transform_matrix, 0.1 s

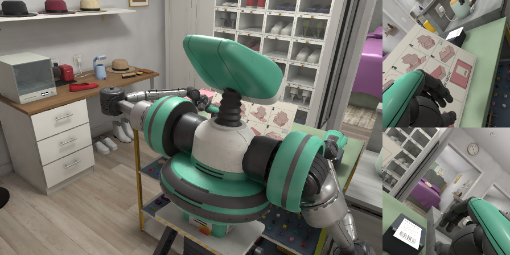R 534 -199 1031, 69 -1 -73, 73 -1 69, 24, tips 15 27 125, 24 67 125, 6 66 125, -10 40 67, -21 39 59. L 430 236 1007, 14 -12 -98, -69 70 -18, 14, tips 15 -33 125, 21 -61 125, 4 -61 125, -12 -62 121, -28 -64 109. Base. Camera -610 -345 1594, 73 53 -44, 60 -80 3
right matrix: 0.012 0.727 0.687 0.534 1.000 -0.007 -0.010 -0.199 -0.002 0.687 -0.727 1.031; gripper: 0.024; thumb: 0.015 0.027 0.125; index: 0.024 0.067 0.125; middle: 0.006 0.066 0.125; ring: -0.010 0.040 0.067; little: -0.021 0.039 0.059
left matrix: -0.712 -0.689 0.136 0.430 -0.702 0.703 -0.118 0.236 -0.014 -0.179 -0.984 1.007; gripper: 0.014; thumb: 0.015 -0.033 0.125; index: 0.021 -0.061 0.125; middle: 0.004 -0.061 0.125; ring: -0.012 -0.062 0.121; little: -0.028 -0.064 0.109
base: 0.000 0.000 0.000

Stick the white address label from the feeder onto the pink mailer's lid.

right matrix: 0.012 0.622 0.783 0.561 1.000 -0.003 -0.013 -0.177 -0.005 0.783 -0.622 0.992; index: 0.024 0.066 0.125
left matrix: -0.712 -0.689 0.135 0.431 -0.702 0.702 -0.118 0.237 -0.013 -0.179 -0.984 1.007; thumb: 0.015 -0.032 0.124; middle: 0.004 -0.061 0.126
